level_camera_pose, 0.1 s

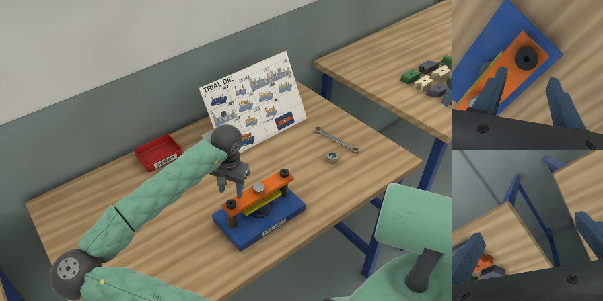R 739 883 1159, -1 100 6, -95 1 -31, 110. L -49 963 857, 0 100 0, -90 0 44, 48. Base. Camera 1147, -4 68 73, 100 7 0
R685721540499600506405501469110 L488741464500600500410500544048 B500500500

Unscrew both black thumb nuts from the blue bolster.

R683719538499600508404502471110
